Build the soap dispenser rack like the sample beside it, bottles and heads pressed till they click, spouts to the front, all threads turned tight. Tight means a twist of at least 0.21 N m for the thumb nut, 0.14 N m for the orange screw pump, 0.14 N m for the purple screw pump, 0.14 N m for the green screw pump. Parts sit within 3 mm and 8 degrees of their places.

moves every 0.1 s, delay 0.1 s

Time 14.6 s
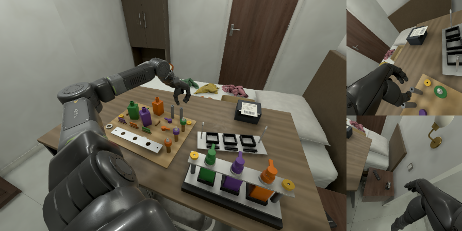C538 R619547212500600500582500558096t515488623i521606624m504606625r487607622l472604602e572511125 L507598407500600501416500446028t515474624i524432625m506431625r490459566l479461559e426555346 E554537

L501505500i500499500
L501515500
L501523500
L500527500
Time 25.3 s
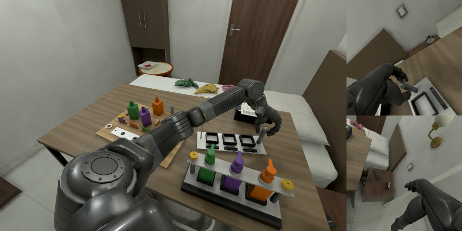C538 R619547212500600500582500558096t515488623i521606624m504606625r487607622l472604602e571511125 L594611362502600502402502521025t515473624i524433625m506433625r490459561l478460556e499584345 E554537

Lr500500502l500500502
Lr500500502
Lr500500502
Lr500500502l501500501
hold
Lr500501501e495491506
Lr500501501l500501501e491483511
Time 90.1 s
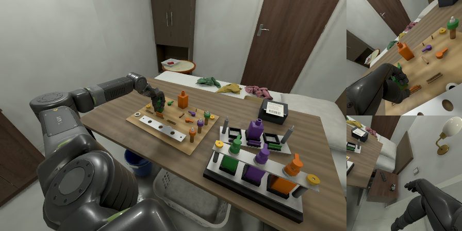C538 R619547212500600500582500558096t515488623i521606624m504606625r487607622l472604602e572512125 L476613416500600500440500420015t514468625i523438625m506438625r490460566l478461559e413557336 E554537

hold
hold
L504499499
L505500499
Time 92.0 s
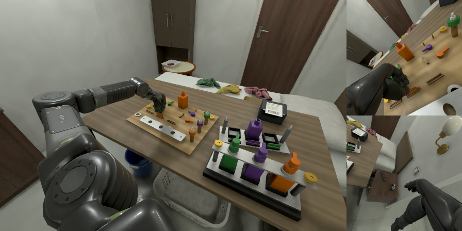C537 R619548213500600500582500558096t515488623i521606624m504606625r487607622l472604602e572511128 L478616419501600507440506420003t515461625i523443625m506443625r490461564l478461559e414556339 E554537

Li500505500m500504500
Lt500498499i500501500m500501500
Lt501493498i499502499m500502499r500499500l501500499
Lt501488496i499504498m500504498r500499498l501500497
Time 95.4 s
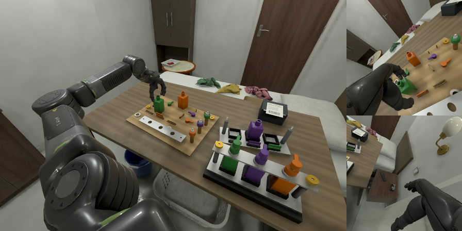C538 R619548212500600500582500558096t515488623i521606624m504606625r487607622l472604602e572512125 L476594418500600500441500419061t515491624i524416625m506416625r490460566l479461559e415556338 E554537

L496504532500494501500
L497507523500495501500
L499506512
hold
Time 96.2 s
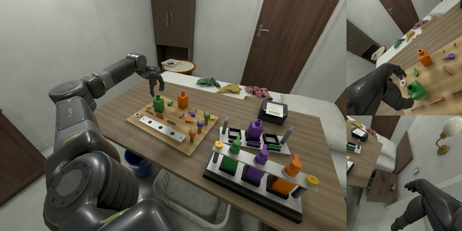C538 R619548212500600500582500558096t515488623i521606624m504606625r487607622l472604602e572512125 L474596432500600500448500415061t515491624i524416625m506416625r490460566l479461559e423553344 E554537

L501508499500502499500
L501515499
L501520499
L501523499
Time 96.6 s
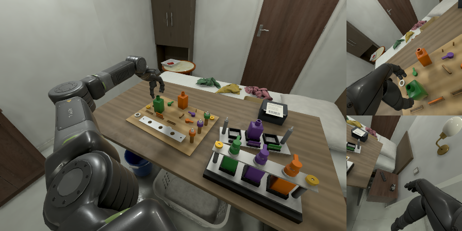C538 R619548212500600500582500558096t515488623i521606624m504606625r487607622l472604602e572512125 L474600432500600500447500415061t515491624i524416625m506416625r490460566l479461559e423553344 E554537

L501522500
L502519500
L502515500t500497500i500503500m500503500
L501510499t500495500i500502500m500502500
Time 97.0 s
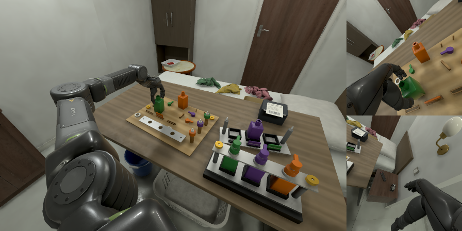C538 R619548212500600500582500558096t515488623i521606624m504606625r487607622l472604602e572512125 L474609431501600500446500416061t515491624i524416625m506416625r490460566l479461559e423553344 E554537

L501506499t501483499i500508500m500508499r500500498l500500499
Lt500497500i500503500m500503500r499500500l500500501
Lt501488498i500507499m500507499r500500499l500500499
L501499500t499505501i500499500m500500501r500500501l500500501
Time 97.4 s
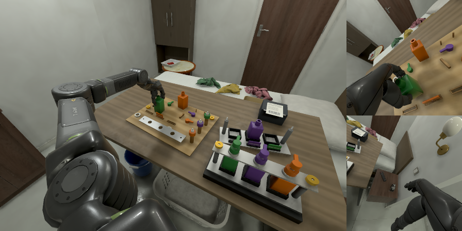C538 R619548212500600500582500558096t515488623i521606624m504606625r487607622l472604602e572512125 L474612431501600500447500415046t515482624i524421626m506421625r490460565l479461559e423553344 E554537

Lt500488498i500506499m500505499r500500499l500500499
Lt502473493i499513498m500512497r500500497l501500498
Lt504461486i498519496m499518494
Lt504463487i498519496r500500497l501499497
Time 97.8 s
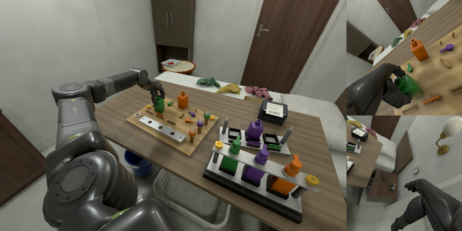C538 R619548212500600500582500558096t515488623i521606624m504606625r487607622l472604602e572512125 L474612431501600500447500415043t515480624i524422625m507422625r490460564l479461558e423553344 E554537

Lt504463487i498522496m499520494r500500497
Ll500500498
Lr500500497l500500498
hold
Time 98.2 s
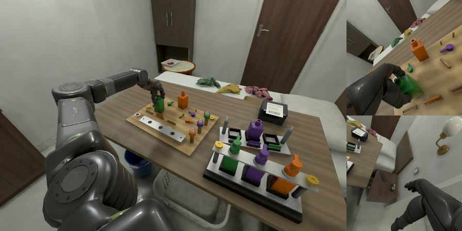C538 R619548212500600500582500558096t515488623i521606624m504606625r487607622l472604602e572512125 L474612431501600500447500415042t515480624i524423625m506423625r490460561l479460555e423553344 E554537

Lt504462486i498521495r500499497l500499498
L501498500
L501494500l500499498
L503488499r500499499
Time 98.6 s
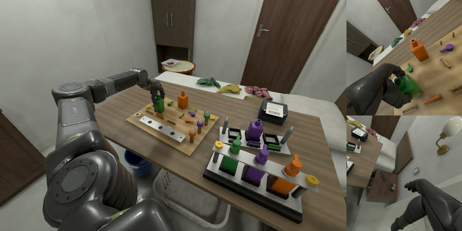C538 R619548212500600500582500558096t515488623i521606624m504606625r487607622l472604602e572512125 L474612431501600500447500415042t515480624i523423625m506423625r490459558l478459553e423553344 E554537

L513480494
L524474488500498500500
L536471483r499499499
L543472479500497501500
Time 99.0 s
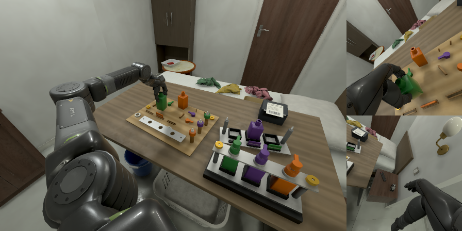C538 R619548212500600500582500558096t515488623i521606624m504606625r487607622l472604602e572512125 L480604428501600500448500415042t515480624i523423625m506423625r490458557l478459551e423553344 E554537

L548474478500497501500
L548476478500497500500
L549478477500498500500
Re500500500 L549479477500498500500e520488511
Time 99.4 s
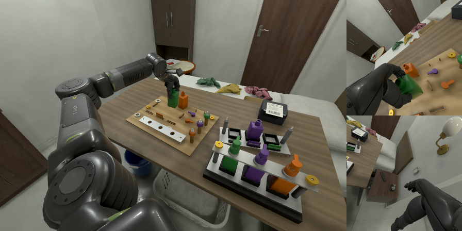C538 R619548212500600500582500558096t515488623i521606624m504606625r487607622l472604602e572512125 L499594420500600500451500413042t515480624i523423625m506423625r490458556l478458551e427551346 E554537

L548480477500497500500
L548479477500497500500
L548483476499497500500
L550483476
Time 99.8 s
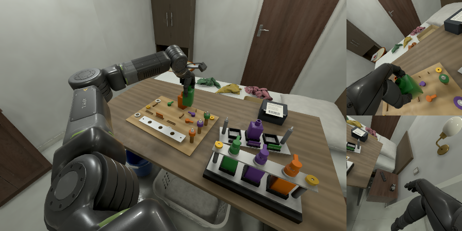C538 R619548212500600500582500558096t515488623i521606624m504606625r487607622l472604602e572512125 L518586410500600500455500411042t515480624i523423625m506423625r490458556l478458551e436546351 E554537

L550484476500498500500
L550485476500497500500e537483508
L550486476500497500500e539482506
L550486476500497500500e542483504
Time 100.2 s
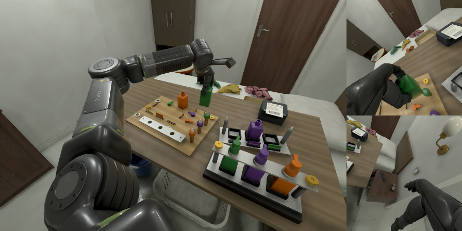C538 R619548212500600500582500558096t515488623i521606624m504606625r487607622l472604602e572512125 L538580400500600500458500409042t515480624i523423625m506423625r490458556l478458551e450541355 E554537

L550488476500497500500e544486502
L550490476e547487500
L551492476500498499500e547488497
L550493476500497499500e548489494
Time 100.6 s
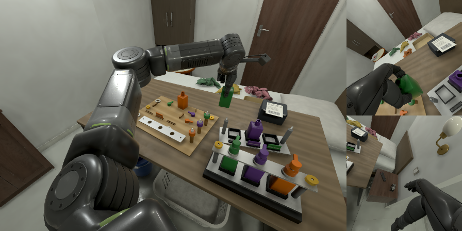C538 R619548213500600500582500558096t515488623i521606624m504606625r487607622l472604602e572512125 L559576390500600500461500408042t515480624i523423625m506423625r490458556l478458551e468534356 E554537

L549495476500497500500e550491491
L551496475500497500500e552492487
L550501475
L550504475501498500500
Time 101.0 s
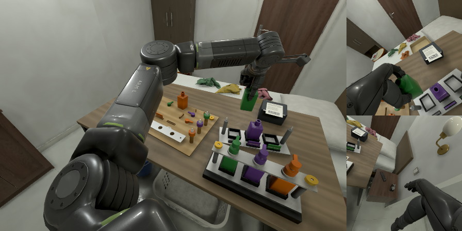C538 R619548212500600500582500558096t515488623i521606624m504606625r487607622l472604602e571511125 L580574380500600500465500406042t515480624i523423625m506423625r490458556l478458551e489530352 E554537

L548509477501497499500
L546516477500497499500
L542525479500497499500
L536533482e540516478
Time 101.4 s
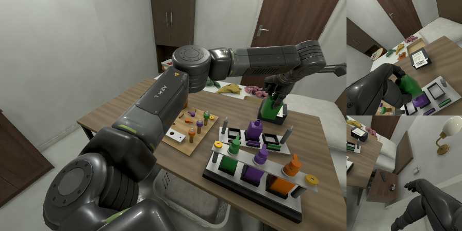C538 R619548212500600500582500558096t515488623i521606624m504606625r487607622l472604602e571512125 L599579370501600500469500405042t515480624i523423625m506423625r490458556l478458551e509532344 E554537

L525542488500498500500e531519482
L514545494500497499500
L505539498
L501526500
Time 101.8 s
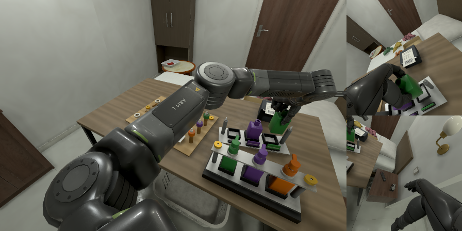C538 R619548213499600500582500558096t515488623i521606624m504606625r487607622l472604602e571512126 L609597366501600500472500404042t515480624i523423625m506423625r490458556l478458551e522541337 E554537

L498515500
L498510500
L499504500
hold
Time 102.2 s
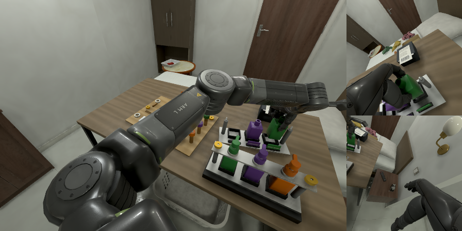C538 R619548213499600500582500558096t515488623i521606624m504606625r487607622l472604602e571512125 L610604366501600500473500404042t515480624i523423625m506423625r490458556l478458551e523545337 E554537

hold
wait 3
L497498501
L495498501
L495498501
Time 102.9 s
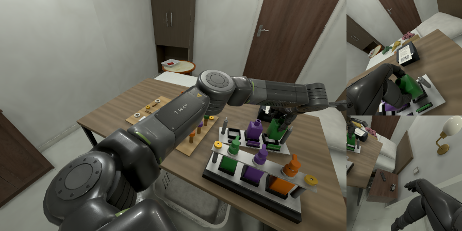C538 R619548213499600500582500558096t515488623i521606624m504606625r487607622l472604602e571512125 L610604366501600500472500404042t515480624i523423625m506423625r490458556l478458551e523546337 E554537

hold
hold
hold
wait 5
L498504500
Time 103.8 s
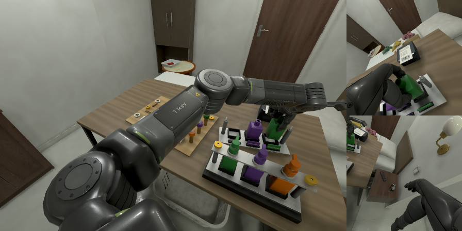C538 R619548213499600500582500558096t515488623i521606624m504606625r487607622l472604602e571512125 L609604366501600500473500404042t515480624i523423625m506423625r490458556l478458551e522545337 E554537

L498508499500501499500
L498509499
L498507500
L498507500
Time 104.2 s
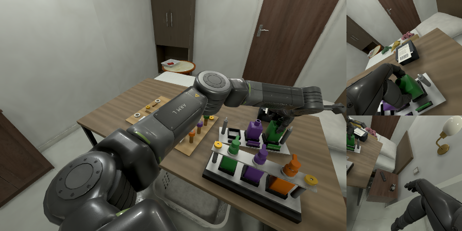C538 R619548213499600500582500558096t515488623i521606624m504606625r487607622l472604602e571512125 L609607365502600500472501404042t515480624i523423625m506423625r490458556l478458551e521547338 E554537

L498508501
L499509501
L499510501
L498510500
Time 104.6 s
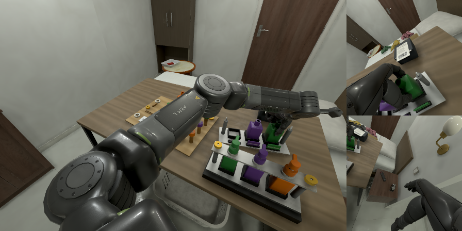C538 R619548213499600500582500558096t515488623i521606624m504606625r487607622l472604602e571512125 L609611366502600500472500404042t515480624i523423625m506423625r490458556l478458551e522549338 E554537

L498510500
L498514500
L498518500
L498522501e503506498
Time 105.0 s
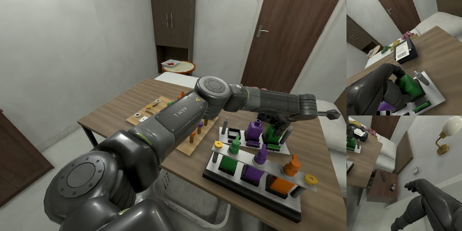C538 R619548213500600500582500558096t515488623i521606624m504606625r487607622l472604602e572512126 L609612366503600501472502404042t515480624i523423625m506424625r490458556l478458551e522550339 E554537

L499523501e503506497
L498517501e501506499
L498509500e499504501
L498502500e499499501
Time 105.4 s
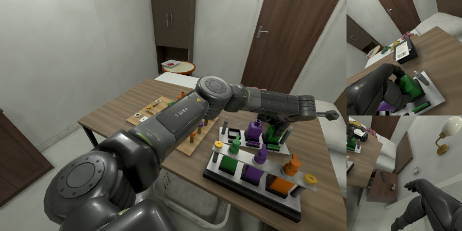C538 R619548213500600500582500558096t515488623i521606624m504606625r487607622l472604602e572512127 L610613367504600501472502404042t515480624i523424625m506424624r490458556l478458551e523550339 E554537

L498496500e498496501
L498495500e500496500
hold
hold
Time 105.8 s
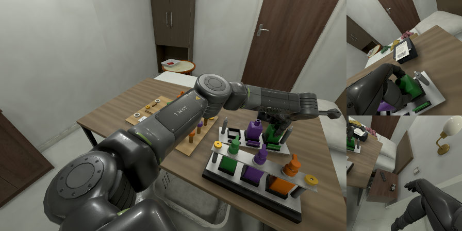C538 R619548213499600500582501558096t515488623i521606624m504606625r487607622l472604602e571512125 L608612365502600500472501404042t515481624i523424625m506424625r490458556l478458551e521549338 E554537

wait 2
L498497500
L498499500t502470491i499515497m500514496
Lt501489498i500505499m500505499
Lt500501500i500499500m500499500
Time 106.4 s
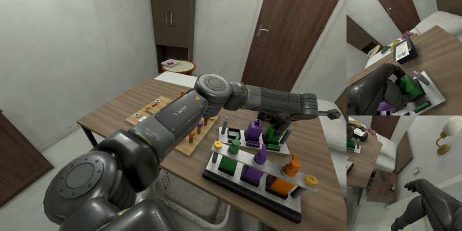C538 R619548212499600500582500558096t515488623i521606624m504606625r487607622l472604602e571512125 L608612366502600500472501404042t515481624i524423625m506424625r490458556l478458551e521549338 E554537

Lt500501500i500499500
Lt500501500i499499500m500499500
Lt500502500i500498500m500498500
Lt500506500i500495500m500494500r500501501l500501501
Lt499508500i500493500m500493500r501503503l500501504
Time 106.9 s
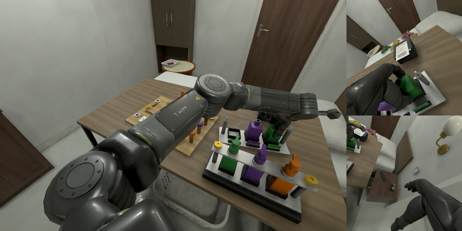C538 R619548213499600500582500558096t515488623i521606624m504606625r487607622l472604602e571512125 L608612366502600500472501404048t516484624i523421625m506421625r490458556l478458551e522549338 E554537

Lt499505500i500496500m500496500r500501506l500501503
Li500500501m500500501r500501505l501502503
Li500502500m500502500l501502503
Lt500499500r500500502l501501503
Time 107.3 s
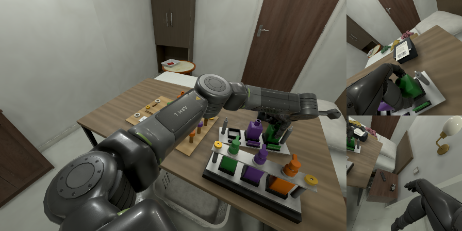C538 R619548213499600500582500558096t515488623i521606624m504606625r487607622l472604602e571512125 L608612366502600500472501404060t515490624i524415625m506416625r490460562l478460555e522549338 E554537

Lm500501500r500500502
Lr500500502l500500502
Lr500500502
Lr500500502
L499495500
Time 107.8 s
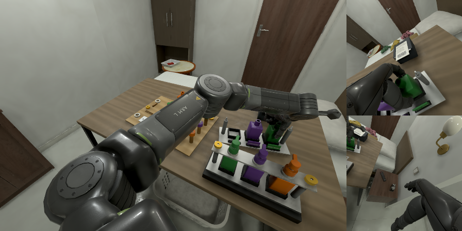C538 R619548213499600500582500558096t515488623i521606624m504606625r487607622l472604602e571512125 L608612366502600500472501404057t515489624i524417625m506417625r490460565l478462559e522549338 E554537

L499487500l501499501
L499475500
L498462501
L489457504500501500500t500494500i500506500m500506500
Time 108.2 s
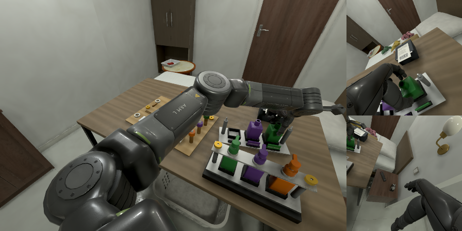C538 R619548213499600500582500558096t515488623i521606624m504606625r487607622l472604602e571512125 L608606365502600500472501404057t515489624i524417625m506417625r490460566l479461560e521547338 E554537

L473460510500503500500t500489500i500511500m500511500e472474518
L458471516500504500500t500488500i500512500m500512500
L449484519500504500500t500489500i500512500m500512500
L444496521500504501500t500490500i500511500m500511500
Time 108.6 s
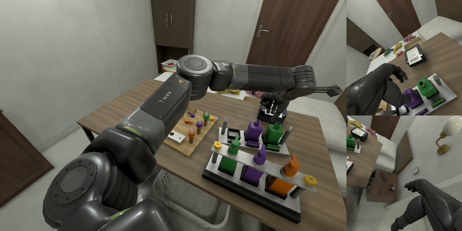C538 R619549213499600500582500558096t515488623i521606624m504606625r487607622l472604602e571512126 L597592370502600501468501405035t515478624i524429625m506429625r490460566l479461560e511538345 E554537

L444500521499504501500t500491500i500505500m500506500
L445503520499504500500t500497500i500504500m500504500e443501518
L446505520500504500500t500501500i500501500m500501500e444501513
L445507520500504501500t501492498i499506499m500506498r500500499l500500499
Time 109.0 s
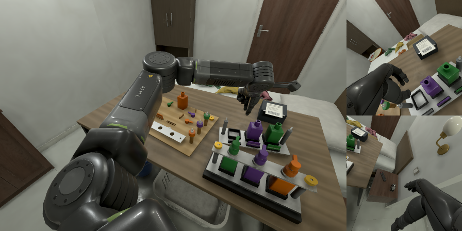C538 R619548213499600500582500558096t515488623i521606624m504606625r487607622l472604602e572512125 L575592378502600500462501407018t515470625i524437625m506437626r490460566l479461560e488537354 E554537

L445507520500504501500t500498500i500501500m500501500r500499500l500501500
L445507520500504500500t500493498i500503499m500503499r500500499l500500499
L446508520500504500500t499502501i501498501m500497501r500500501l500500501
L447509520499504501500
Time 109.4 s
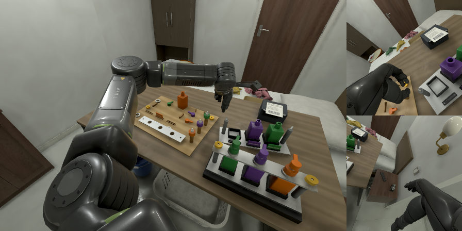C538 R619548212500600500582500558096t515488623i521606624m504606625r487607622l472604602e572512125 L552595387502600500457501410010t515465623i523440625m506441625r490460566l479461559e464540357 E554537

L447510520499504501500
L446511520500504501500t500501500
L447512519500504500500r500500499l500500499
L447512520500504500500
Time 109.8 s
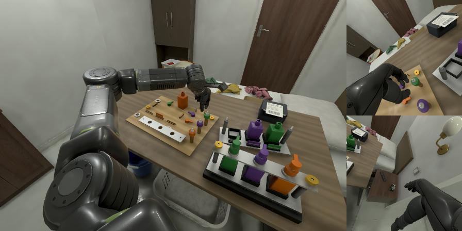C538 R619548212500600500582500558096t515488623i521606624m504606625r487607622l472604602e572512125 L530600395501600500452500412015t515468624i524438626m506438625r490460567l479461560e444546354 E554537

L447512520500504501500
L447513520500503501500
L448513520500503500500
L448514520500504500500
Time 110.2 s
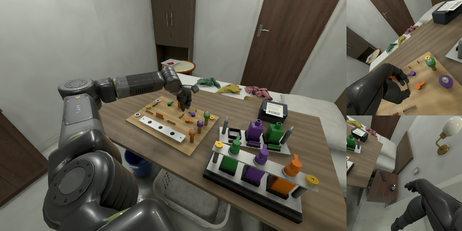C538 R619548212500600500582500558096t515488623i521606624m504606625r487607622l472604602e572512125 L508605404500600500447500415015t515468624i524438626m506438625r490460566l478461559e427552347 E554537

L447514520500504501500
Re500500500 L449514519501504501500e479511483
L452514518501504501500
L460513515500504500500
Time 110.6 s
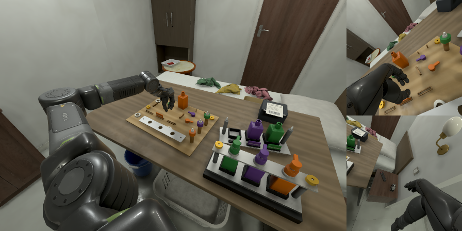C538 R619548212500600500582500558096t515488623i521606624m504606625r487607622l472604602e572512125 L487611412500600500443500418015t515468624i524438626m506438625r490460566l478461559e417555340 E554537

L470512511
L484507506
hold
hold
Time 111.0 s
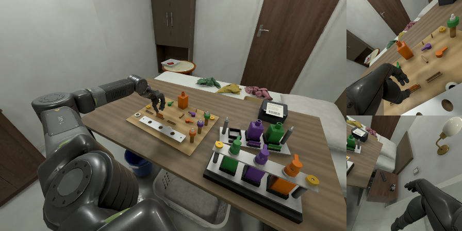C538 R619548212500600500582500558096t515488623i521606624m504606625r487607622l472604602e572512125 L476615416500600500440500420015t515468624i524438626m506438625r490460566l478461559e413557336 E554537

L502499500
hold
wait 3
L503499499
L505500499
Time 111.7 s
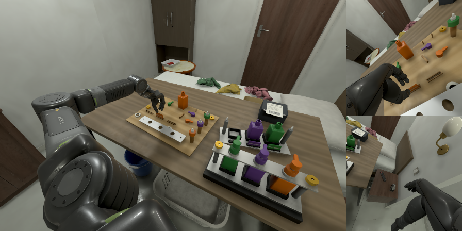C538 R619548212500600500582500558096t515488623i521606624m504606625r487607622l472604602e572512125 L476615416500600500440500420015t515468624i524438626m506438625r490460566l478461559e413557336 E554537

hold
hold
hold
L501504499500501500500
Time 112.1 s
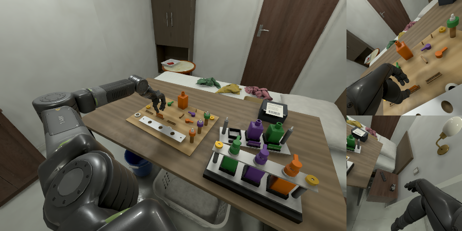C538 R619548212500600500582500558096t515488623i521606624m504606625r487607622l472604602e572512125 L477616416500600500440500420015t515468624i524438626m506438625r490460566l478461559e414557337 E554537

L502510499
L502514499
L502515500t500498500i500505499m500503500
L501511500i499503499m500501499
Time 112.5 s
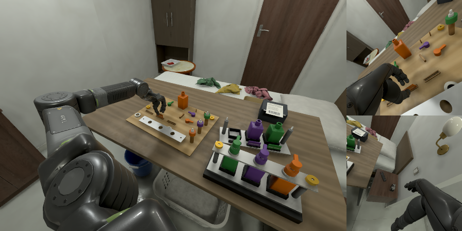C538 R619548212500600500582500558096t515488623i521606624m504606625r487607622l472604602e572512125 L477620415500600500440500420015t515468624i524438626m506438626r490460566l478461559e414557337 E554537

L502506500t501494499i499504499m500503499r500500499l501500499
Lt500497500i500501500m500503500r500500501l501500500
Lt500498499i500501500m500502500r500499500
L501500500t500501500r500500501l500500501
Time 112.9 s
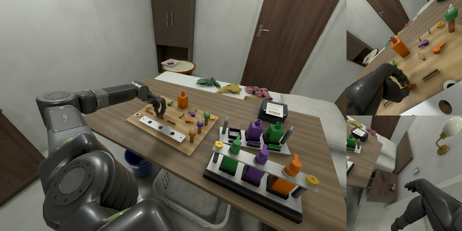C538 R619548212500600500582500558096t515488623i521606624m504606625r487607622l472604602e572512125 L477623415500600500440500420007t515464624i524442625m506442625r490460566l479461559e415557338 E554537

Lt500497500i500504500m500505500
Lt500498501m500504501
Lt500497500i500504500m500504500
Lt500501500i500505500m500505500
